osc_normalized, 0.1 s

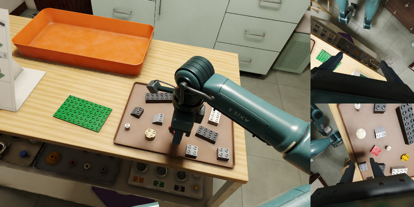R 345 -357 88, 0 0 -100, 91 -41 0, 44. L 332 119 217, 0 0 -100, 0 100 0, 110. Base. Camera 57 -202 589, 61 -17 -78, -19 -98 7

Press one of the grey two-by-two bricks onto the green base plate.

[-0.048, -0.077, -0.026, 0.008, 0.003, 0.011, 0.19, 0.000, 0.000, 0.000, 0.000, 0.000, 0.000, -1.00, 0.000, 0.000, 0.000]
